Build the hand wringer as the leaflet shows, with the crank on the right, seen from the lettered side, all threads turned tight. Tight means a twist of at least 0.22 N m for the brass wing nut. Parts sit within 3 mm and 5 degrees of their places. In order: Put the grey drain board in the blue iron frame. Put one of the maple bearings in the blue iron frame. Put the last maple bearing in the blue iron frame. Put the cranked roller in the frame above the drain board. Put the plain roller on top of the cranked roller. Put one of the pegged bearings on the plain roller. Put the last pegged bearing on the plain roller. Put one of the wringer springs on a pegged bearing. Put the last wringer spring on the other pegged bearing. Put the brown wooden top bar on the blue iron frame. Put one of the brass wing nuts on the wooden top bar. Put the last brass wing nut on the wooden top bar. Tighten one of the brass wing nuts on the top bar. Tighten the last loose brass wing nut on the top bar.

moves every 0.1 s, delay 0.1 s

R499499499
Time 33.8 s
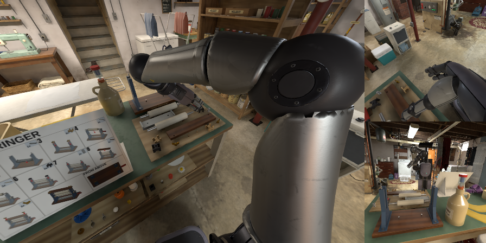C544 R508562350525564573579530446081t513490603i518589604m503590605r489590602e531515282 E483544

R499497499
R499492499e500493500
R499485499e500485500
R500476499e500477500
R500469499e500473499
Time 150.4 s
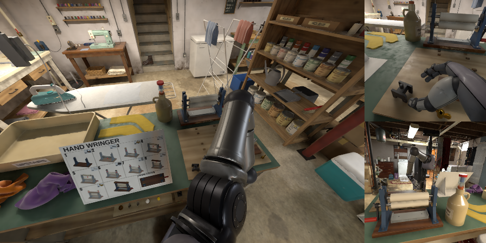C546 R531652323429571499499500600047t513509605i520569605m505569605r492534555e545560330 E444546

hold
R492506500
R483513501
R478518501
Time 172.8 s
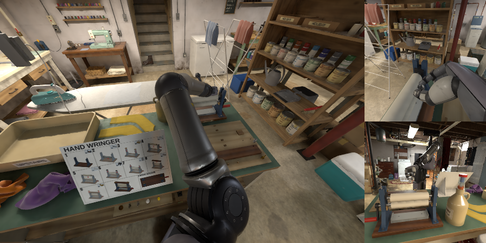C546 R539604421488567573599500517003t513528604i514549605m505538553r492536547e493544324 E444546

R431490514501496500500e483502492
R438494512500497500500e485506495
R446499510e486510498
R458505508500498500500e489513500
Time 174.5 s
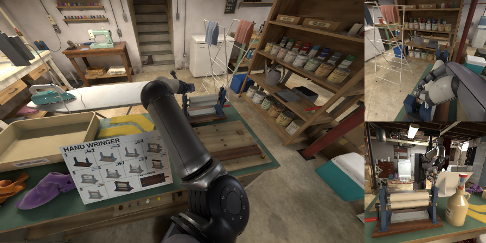C546 R508604427484567573598500522003t513528604i514550605m505538553r492536547e483548321 E444546

hold
R500503499
R499507499t502511497
R496508498
R494507498
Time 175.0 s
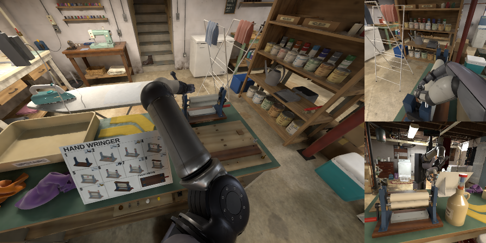C546 R508606427484567573598500522003t514527604i514549605m505538553r492536547e483548321 E444546

R491505497
R491504497
R492504497
R494506497
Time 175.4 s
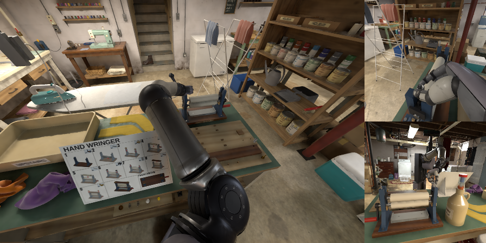C546 R505608427484567573598500522004t514527604i514549605m505538553r492536547e482550321 E444546

R497508498500501501500
R499510498
R500510498
R500509498
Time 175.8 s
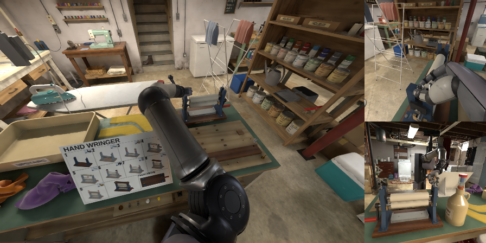C546 R504611427484567573598501521004t514527604i514549605m505538553r492536547e481552321 E444546

R500506498
hold
hold
hold
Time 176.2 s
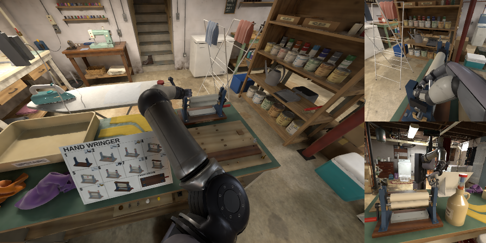C546 R504613427484567573598501521004t514527604i514549605m505538553r492536547e480554321 E444546

hold
hold
Rt500507498i500493498
Rt500501500i500499500
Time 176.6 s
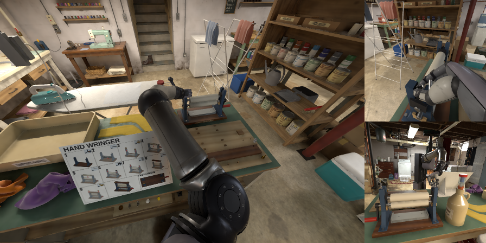C546 R504613427484567573598501521004t514527604i514550605m505538553r492536547e480554321 E444546

Rt500499500i500501500
Rt500497500i500502500
Rt500497500i500503500
Rt500494500i500507500m500500501r500499501
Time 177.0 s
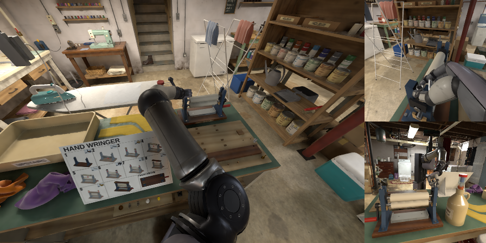C546 R504613427484567573598501521007t514525605i513552606m505538553r492536547e480554321 E444546

Rt500494500i500508500m500499504r500499504
Rt499496500r500498506
Ri499503500m500500505r500499506
Rm500500505r500499505
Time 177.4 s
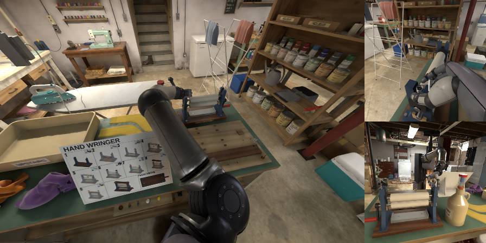C546 R504613427484567573598501521016t514519605i513560606m505537556r492534551e480554321 E444546

Rm500500503r500500503
Rm500500503
Rm500500504
hold
Rm500501505
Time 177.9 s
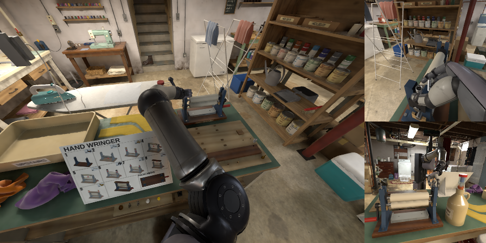C546 R504613427484567573598501521016t513519605i513560606m505536560r492534555e480554321 E444546

Rm499501504
Rm499501504
hold
hold
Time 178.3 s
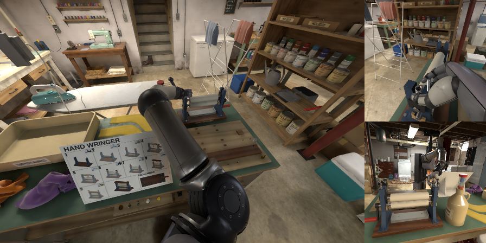C546 R504613427484567573598501521017t513519605i513560606m505537563r492534555e480554321 E444546

R500494495500499499500
R500487488m500500501
R503480480
R506476473t499498500i500501500m501500499
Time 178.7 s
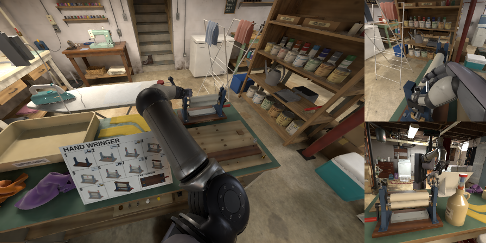C546 R505611425484567573598500522017t513519605i513560606m505537565r492534555e479552320 E444546

R514478468m500500498
R523484465500502500500
R534492461499505500500m500500498
R543499458498508499500
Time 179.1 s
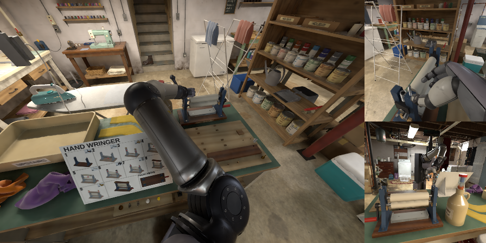C546 R509605416484567573598500521019t512517605i513561606m505537563r492534555e476545314 E444546

R550505455497511499500
R554510453496514499500
R556514453495516500500
R556517454495518500500
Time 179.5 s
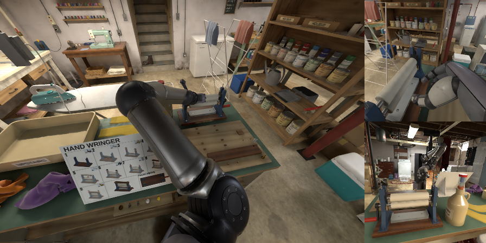C546 R525607402493569572600500510019t512517605i513561606m505537562r492534555e474542310 E444546

R556519455494519500500
R556522455494520500500
R556523456494520500500
R556525457494520501500
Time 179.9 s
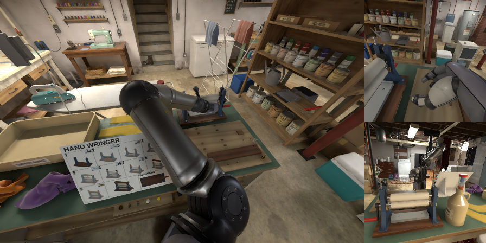C546 R543613388507573568599500489019t512517605i513561606m505537562r492534555e475542311 E444546

R555527458494520501500
R555529459495519502500
R554532459495519501500
R553534460495518502500
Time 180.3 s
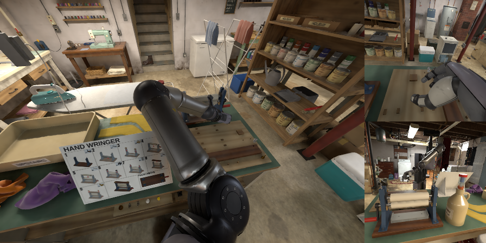C546 R561622375520577560595500469019t512517605i513561606m505537562r492534555e480546318 E444546

R551538462495517502500
R548542464496515502500
R542544469497512501500
R535545474498509501500
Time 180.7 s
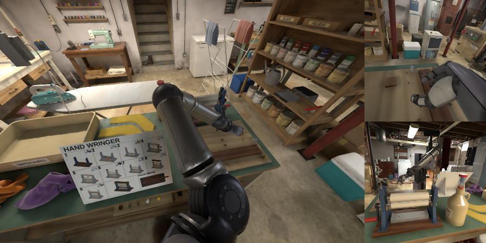C546 R577635364528581552588500452019t512517605i513561606m505537562r492534555e489553326 E444546

R525541481
R516535487
R508523492
hold
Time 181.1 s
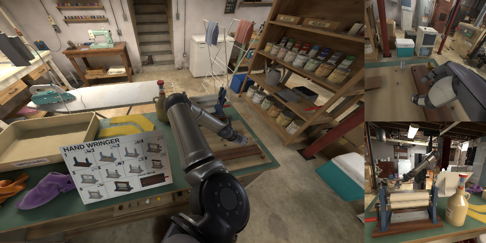C546 R585648358531582549585500447019t512517605i513561606m505537562r492534555e496564332 E444546

R501504498
hold
hold
hold
hold
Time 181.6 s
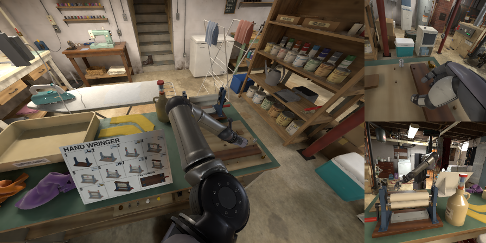C546 R586650357531582549585500447019t512517605i513561606m505537562r492534555e497568333 E444546

hold
R499499499
R498499500
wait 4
B497497500
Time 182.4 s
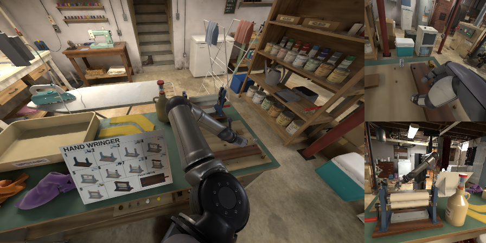C546 R586650358531582549585500447019t512517605i513561606m505537562r492534555e496567333 E444546

B489488500
R501500499 B477477500
B468468500
B463463500
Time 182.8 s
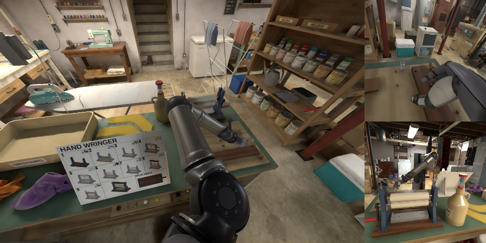C546 R587649358531581549585499447019t512517605i513561606m505537562r492534555e499567333 E444546

B464464500
B470470500
B481480500
hold
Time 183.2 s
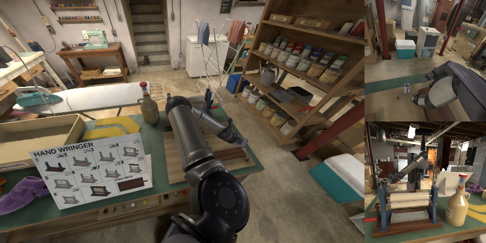C546 R585650357530582549585500447019t512517605i513561606m505537562r492534555e494568332 E444546

hold
hold
hold
hold
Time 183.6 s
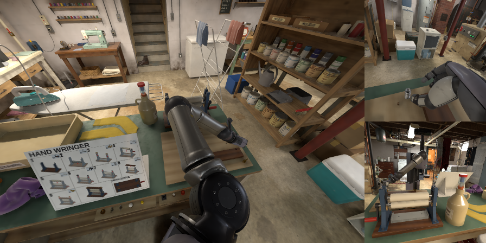C546 R586649357531582549585500447019t512517605i513561606m505537562r492534555e497567333 E444546

hold
hold
hold
hold
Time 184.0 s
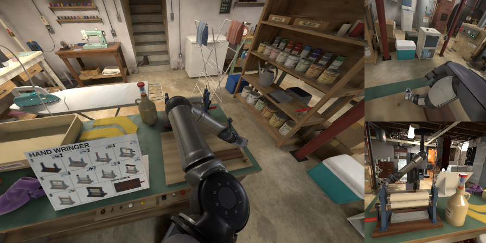C546 R586650358531582549585500447019t512517605i513561606m505537562r492534555e496568333 E444546

hold
R500501500
R503507502
R506515505500501500500
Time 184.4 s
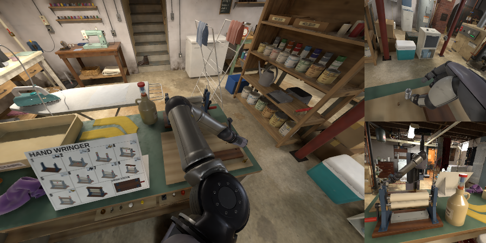C546 R586650358531582549585500447019t512517605i513561606m505537562r492534555e496568333 E444546

R508520508
R509521509
R508519510
R506516508t500505500i500494500
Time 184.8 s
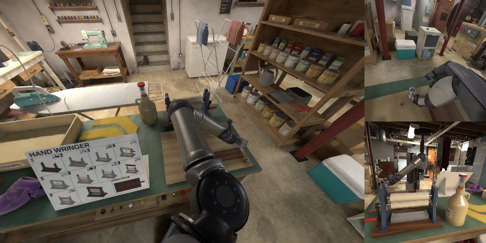C546 R588655360531582549584500447019t512517605i513561606m505537562r492534555e499573334 E444546

R504511506t500506500i500493500
R502507503i500493500
Rt500505500i500492500
Rt500505500i500493500
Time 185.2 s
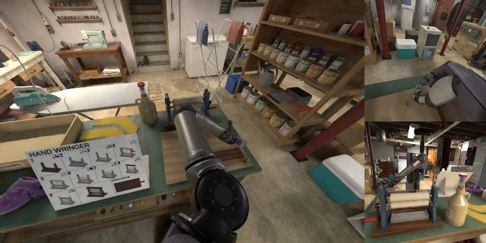C546 R590660362531582549584500446011t512522605i513555606m505537562r492534555e501577335 E444546

Ri501492500
hold
Rt500505498i501493497
Rt501509497i502489496m500500498r500500498
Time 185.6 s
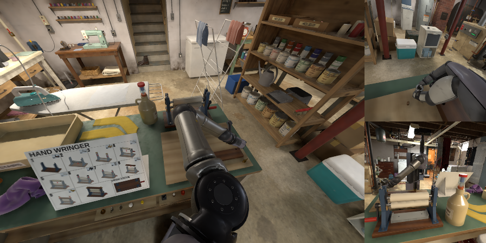C546 R590660362531582549584500446006t512525605i513550607m505537562r492534555e502577335 E444546

Rt501513496i502487495m500500497
Ri502489496r500500497
Rt502513496i502488495m500500497
Rt501510497i501492497r500500498
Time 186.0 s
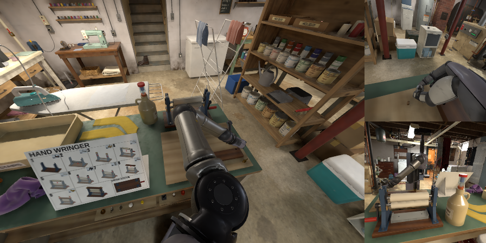C546 R590660362531582549584500446005t512525604i513548606m505537560r492534553e502577335 E444546

R500498500t501506498i501495498m500500497r500500498
R500493500t501506499r500500498
R500485500m500500498r500501498
R499476499
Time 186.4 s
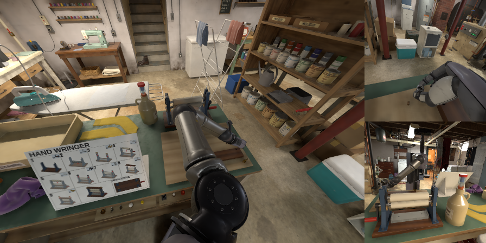C546 R590660363531582549584500446005t512525604i513549606m505537557r492534551e502577335 E444546

R498467500
R495456504500498500500
R493448509500496500500
R488443516500493500500
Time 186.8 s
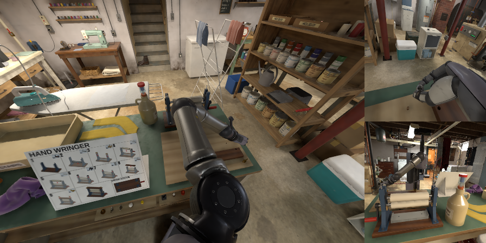C546 R589651363531582549585500447005t512525605i514549606m505537556r492535549e501569334 E444546

R484442523500490500500
R479444530500488500500
R476447536500485500500
R472451541500484500500
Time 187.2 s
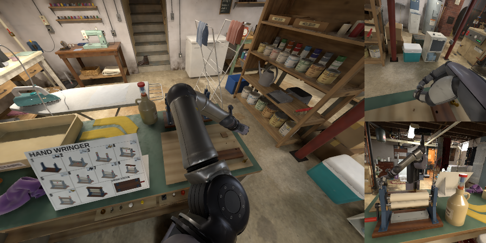C546 R585634370526582551589500455005t512525605i514549606m505537556r492535549e499553330 E444546

R469454545500482500500
R467458548500481499500e504470485
R466461549501481500500e508474488
R465465551501481500500e511479491
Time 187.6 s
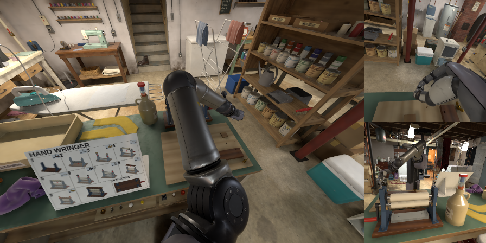C546 R575619384516582555596500472005t512525605i514549606m505537556r492535549e498542325 E444546

R464468552501481500500
R463471554500481500500t502507498
R463473555501481500500t502508498i501493498
R462476556501482500500t502509498i501492498m500500499
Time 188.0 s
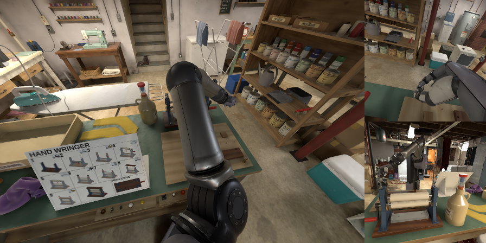C546 R564609400504582557600500492005t513525605i514549606m505537556r492535549e502536323 E444546

R462479556501483500500t501510497i501490497m500500498r500501499
R462483555500485500500t501511497i501489496r500501498
R463487552500486500500t501512497i502488496m500500498
R467492546501490500500t501512496i502487495
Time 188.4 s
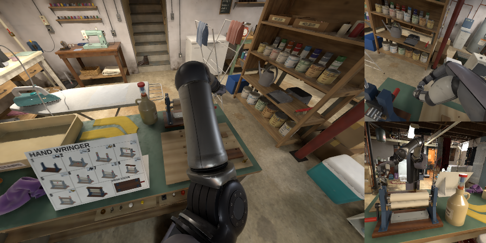C546 R551603418494582557599500511004t514526604i513549606m505537555r492536549e507537325 E444546

R472497539501493500500i502488496
R478504530
R484509522
R491508513
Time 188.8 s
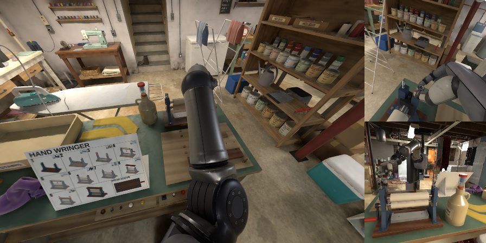C546 R542602432489582556598500520004t514526604i513549606m505537553r492536548e511546330 E444546

Rt501510497i502489496m500501499r500501499
R498501501t500506499i501492498
Rt500505499i501493498m500500501r500500501
Rm500499502r500499502
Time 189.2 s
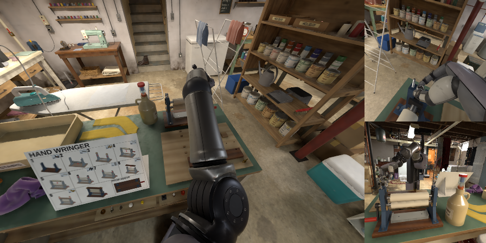C546 R539604435488582556598500521005t514526604i513549606m505538553r492537547e511551332 E444546

R500499498500499500500m500499503
Ri501494498r500499502
hold
hold
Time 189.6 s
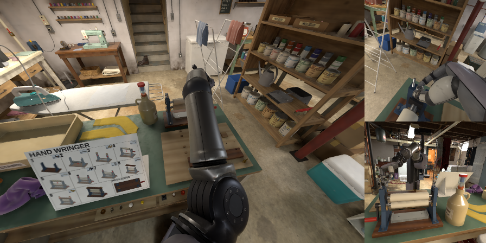C546 R539604435488582556598500521005t513525605i513549606m505537555r492535549e511551332 E444546

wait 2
R500503499
R500507500
R503509500501500501500
R505508500
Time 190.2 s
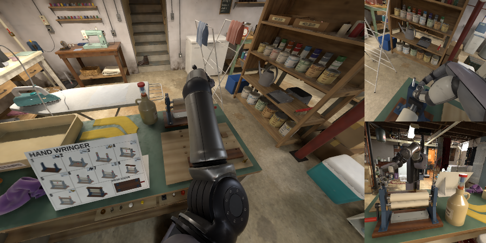C546 R539605435488582556598500522005t513525605i513549606m505537556r492535550e511551332 E444546

R508506500
R509504500500500500500
R507504500
R505505500
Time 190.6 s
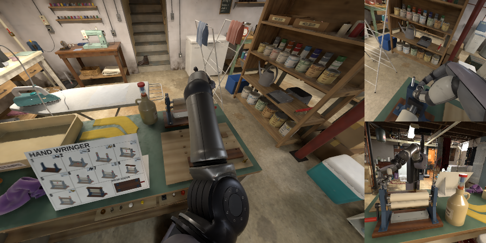C546 R541608436487582556598500522005t513525605i513549606m505537556r492535550e513553333 E444546

R503508499
R502510499
R501510499
R500509499
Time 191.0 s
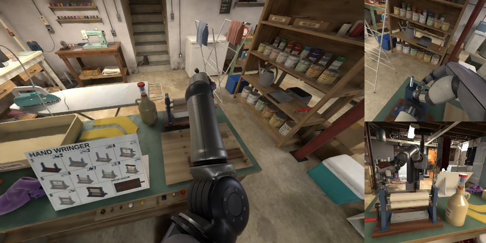C546 R543610436487582556598500522005t513525605i513549606m505537556r492535550e514555333 E444546

R500507498
Rt500506498
hold
hold
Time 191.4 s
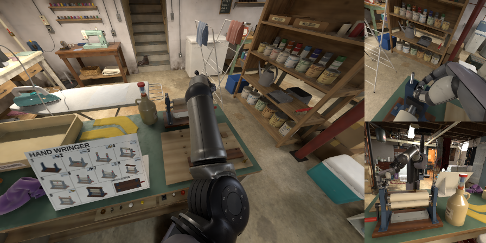C546 R543613436487582556598500522005t513525605i513549606m505537556r492535550e513557334 E444546

hold
hold
hold
hold
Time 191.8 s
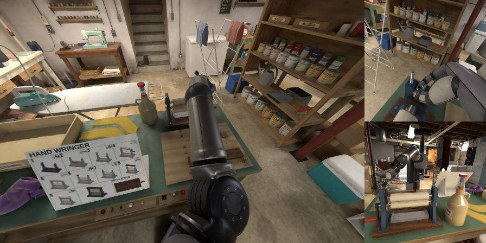C546 R543613436487582556598500522005t513525604i513549606m505537556r492535550e513557334 E444546

R499498498
hold
hold
hold
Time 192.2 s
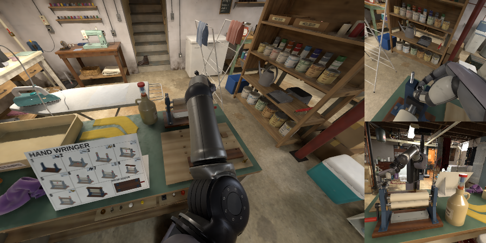C546 R543613436487582556598500522005t513525604i513549606m505537556r492535550e513556334 E444546

Rt500503499i500497499
Rt501500500i500499500
Rt500498500i500501500
Rt500497500i500503500
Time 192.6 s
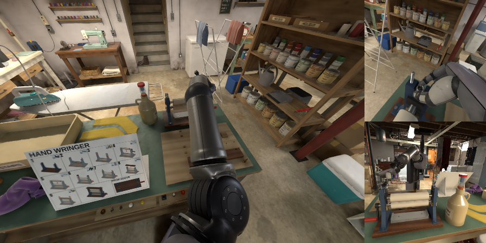C546 R543613436487582556598500522006t512525604i513550606m505537556r492535550e513556334 E444546

Rt500496500i500504500
Rt500493500i499511499m500500502r500500501
Rt500495500i499509499r500499503
Rt500498500r500499504
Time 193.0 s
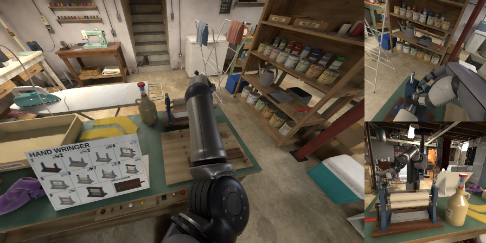C546 R543613436487582556598500522015t512519604i513556606m505537557r492535550e513556334 E444546

Ri500502500m500500502r500499504
hold
Rm500500502r500500502
Ri500499500m500500502
hold
Rm500500502
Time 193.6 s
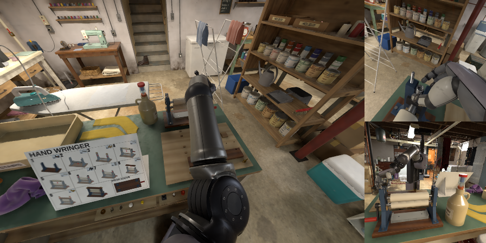C546 R543613436487582556598500522017t512519604i513560605m506537560r492534555e513556334 E444546

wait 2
R501493494m500500501
R502486489e500482495
R503478484e499472490
R504474481500500499500e498469488
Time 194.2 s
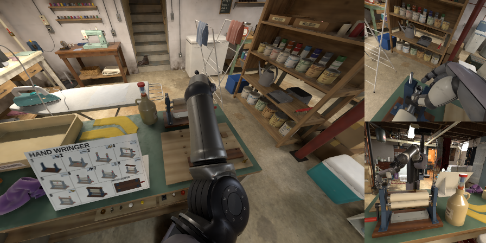C546 R543612435487582556598500522017t512519604i513560605m506537562r492534555e513554333 E444546

R504476481499499498500
R505481482498497497500t500496500i500504500
R505489484497495496500t500488500i500513500
R506496485497493495500t500480500i500520500
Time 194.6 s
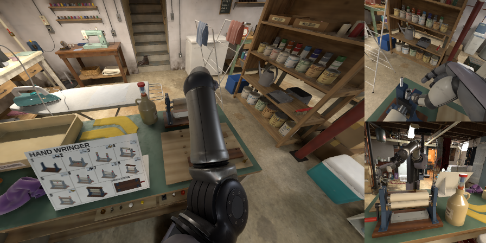C546 R544604430488582556597499523018t512518604i513560605m506537562r492534555e512545330 E444546

R507503485496490494500
R508509484495488492500
R509514481493485490500
R510519478492482489500
